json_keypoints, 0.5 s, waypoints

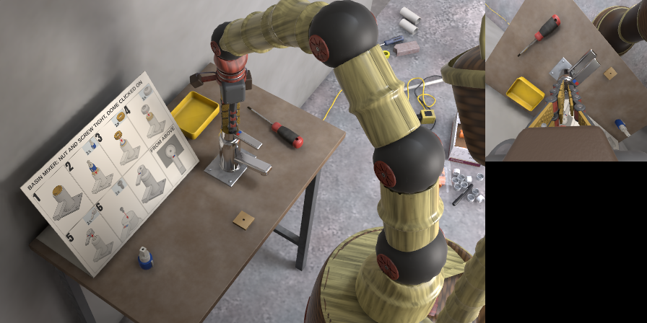R 484 -357 180, 0 0 -100, -45 89 0, 8. Base. Camera 171 661 1493, 16 -56 -81, -96 -27 0
{"arm": {"points": [483.5, -356.2, 300.1, 490.3, -369.0, 180.2, 477.9, -344.2, 180.0]}, "base": [0.0, 0.0, 0.000]}

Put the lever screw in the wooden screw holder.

{"arm": {"points": [487.2, -360.1, 300.3, 499.4, -364.3, 180.3, 475.9, -355.3, 180.3]}, "base": [0.1, -0.1, 0.000]}
